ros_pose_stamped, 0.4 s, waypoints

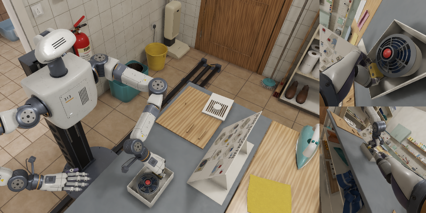R 329 -274 95, 27 27 -92, 66 65 39, 29, tips 55 104 74, 27 143 97, 5 153 102, -17 142 101, -40 123 85. L 592 35 46, 0 32 -95, -100 0 0, 30, tips 13 -15 124, 14 -74 125, 6 -45 63, -10 -43 56, -22 -42 51. Base. Camera 922 -442 1156, -39 56 -74, 81 58 2
right_pose: {position: {x: 0.3293, y: -0.2742, z: 0.0947}, orientation: {x: 0.379, y: 0.904, z: 0.183, w: 0.074}}
right_gripper: {position: 0.0292}
right_thumb: {thumb_x: 0.0552, thumb_y: 0.1039, thumb_z: 0.0742}
right_index: {index_x: 0.0269, index_y: 0.1433, index_z: 0.0968}
right_middle: {middle_x: 0.0046, middle_y: 0.1531, middle_z: 0.1015}
right_ring: {ring_x: -0.0171, ring_y: 0.1420, ring_z: 0.1013}
right_little: {little_x: -0.0402, little_y: 0.1229, little_z: 0.0849}
left_pose: {position: {x: 0.5918, y: 0.0351, z: 0.0457}, orientation: {x: -0.699, y: 0.696, z: 0.113, w: 0.116}}
left_gripper: {position: 0.0298}
left_thumb: {thumb_x: 0.0132, thumb_y: -0.0146, thumb_z: 0.1243}
left_index: {index_x: 0.0138, index_y: -0.0741, index_z: 0.1250}
left_middle: {middle_x: 0.0064, middle_y: -0.0447, middle_z: 0.0625}
left_ring: {ring_x: -0.0103, ring_y: -0.0430, ring_z: 0.0560}
left_little: {little_x: -0.0219, little_y: -0.0418, little_z: 0.0506}
base: {forward: 0.0000, left: 0.0000, turn_left: 0.000}

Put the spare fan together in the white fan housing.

right_pose: {position: {x: 0.3291, y: -0.2742, z: 0.0947}, orientation: {x: 0.379, y: 0.904, z: 0.183, w: 0.075}}
right_gripper: {position: 0.0293}
right_thumb: {thumb_x: 0.0561, thumb_y: 0.1038, thumb_z: 0.0742}
right_index: {index_x: 0.0265, index_y: 0.1428, index_z: 0.0971}
right_ring: {ring_x: -0.0181, ring_y: 0.1450, ring_z: 0.0973}
right_little: {little_x: -0.0407, little_y: 0.1238, little_z: 0.0844}
left_pose: {position: {x: 0.5911, y: 0.0344, z: 0.0405}, orientation: {x: -0.700, y: 0.696, z: 0.113, w: 0.116}}
left_gripper: {position: 0.0143}
left_thumb: {thumb_x: 0.0172, thumb_y: -0.0496, thumb_z: 0.1153}
left_index: {index_x: 0.0198, index_y: -0.0401, index_z: 0.1140}
left_middle: {middle_x: 0.0064, middle_y: -0.0447, middle_z: 0.0624}
left_ring: {ring_x: -0.0106, ring_y: -0.0425, ring_z: 0.0556}
left_little: {little_x: -0.0215, little_y: -0.0418, little_z: 0.0505}
